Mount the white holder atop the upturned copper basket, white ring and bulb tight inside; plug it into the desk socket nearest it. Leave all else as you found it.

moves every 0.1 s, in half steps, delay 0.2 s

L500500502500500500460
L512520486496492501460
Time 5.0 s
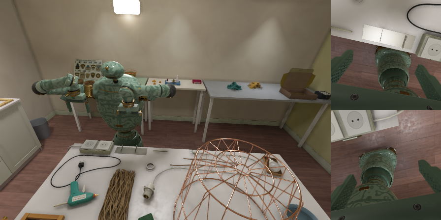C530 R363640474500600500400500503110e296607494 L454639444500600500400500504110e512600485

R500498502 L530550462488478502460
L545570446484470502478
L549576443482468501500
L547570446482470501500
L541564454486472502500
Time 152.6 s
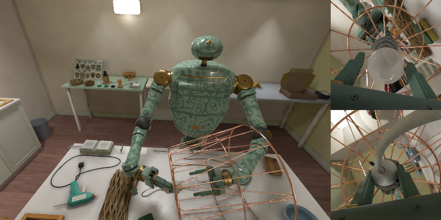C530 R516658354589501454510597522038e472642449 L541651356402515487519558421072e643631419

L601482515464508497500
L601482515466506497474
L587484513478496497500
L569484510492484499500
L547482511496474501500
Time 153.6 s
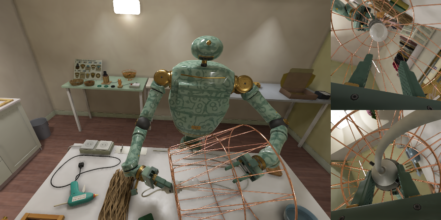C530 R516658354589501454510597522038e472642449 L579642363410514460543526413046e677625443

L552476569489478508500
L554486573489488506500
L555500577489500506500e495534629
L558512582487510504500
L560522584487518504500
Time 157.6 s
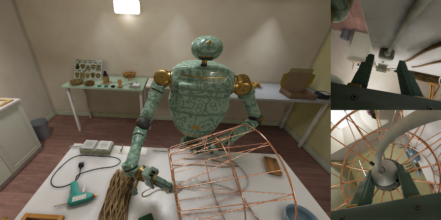C530 R516658354589501454510597522038e472642449 L560692445418557507493501400041e665646481

L492504501
L496502499
hold
hold
L500500502500500500460
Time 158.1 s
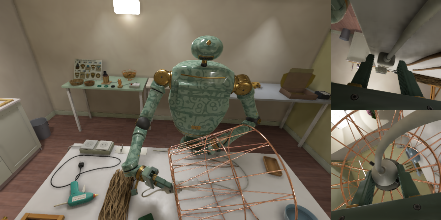C530 R516658354589501454510597522038e472642449 L558693445418557507493501400041e662648481

hold
hold
hold
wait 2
L537490497
L574480495e560458505
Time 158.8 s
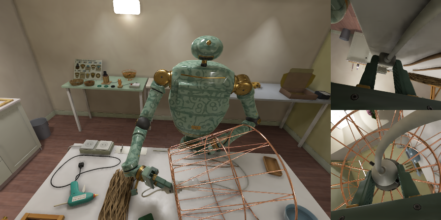C530 R516658354589501454510597522038e472642449 L558693445418557507493501400027e662648481

L588476495e568444504
L585476497e566440502
L586476495e565434500
L584478494e559430497
L586478495e553426496
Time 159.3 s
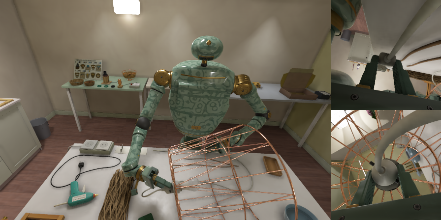C530 R516658354589501454510597522038e472642449 L580688443418557506493501400027e680633482

L586476495502502500500e549424495
L579464488505504505500e542428488
L572450477507506507500e535430481
L562434465507506509500
L549422457505506509500
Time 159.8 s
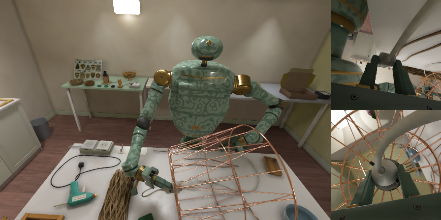C530 R516658354589501454510597522038e472642449 L603678439417555510491503400027e693612479

L539414453505504509500
L536410451505502509500e513454484
L535410453503502509500
L535408457500500510500
L534404463500498510500
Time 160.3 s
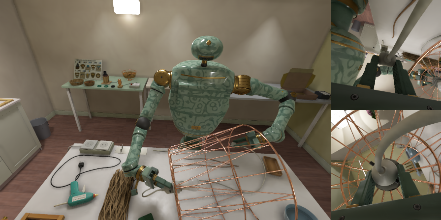C530 R516658354589501454510597522038e472642449 L615655426414548514487506401027e697598474

L535402469500498510500
L538402477500496510500e494522529
L543402486500494510500e491526533
L547404497500494510500
L548404505499492510500
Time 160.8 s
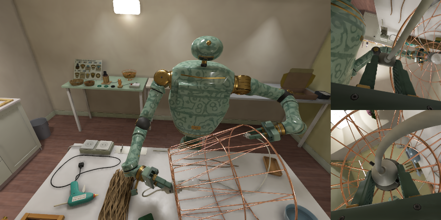C530 R516658354589501454510597522038e472642449 L625629419409540512489504401027e696601481

L550404516499492510500
R502494502 L553408524500492510500
R510478503499500506500 L556410531501490508500
R519458505498500512500 L557414535501490508500e492506529
R525446506496500516500 L557418539501492508500
